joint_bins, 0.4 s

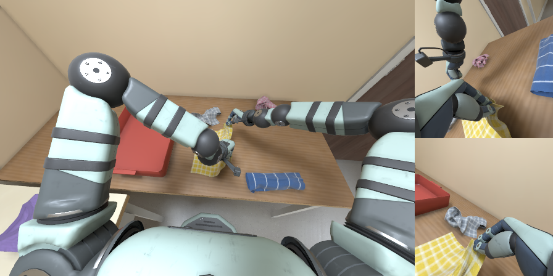R joints 116 29 43 101 11 10 -20, 575 -57 131, 0 47 -88, 99 14 7, 0, tips 13 33 105, 18 39 104, 6 41 107, -8 36 47. L joints 122 5 63 126 50 28 6, 396 -58 131, 0 -13 -99, -91 40 -6, 0, tips 14 -31 106, 16 -42 105, 6 -39 106, -9 -36 47. Torso joints 716. Base. Head 5 55. Camera 127 5 638, 57 5 -82, 9 -100 0

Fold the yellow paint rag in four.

130 128 126 132 133 132 131 0 128 128 128 128 128 128 128 128 128 128 128 128 127 127 127 130 128 131 129 0 128 128 128 128 128 128 128 128 128 128 128 128 128 128 128 128 128 128
